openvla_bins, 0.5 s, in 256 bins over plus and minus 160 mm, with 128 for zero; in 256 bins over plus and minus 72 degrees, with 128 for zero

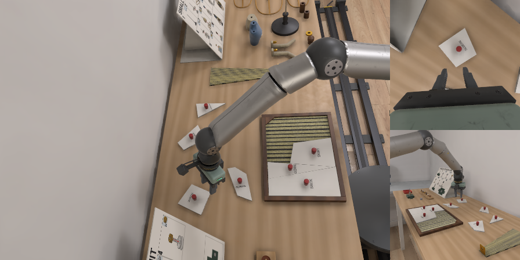R 44 179 1116, 3 66 75, -53 -62 57, 38. Base. Camera 1062, -17 -58 -80

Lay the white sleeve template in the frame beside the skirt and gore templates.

92 148 134 124 119 118 89 128 128 128
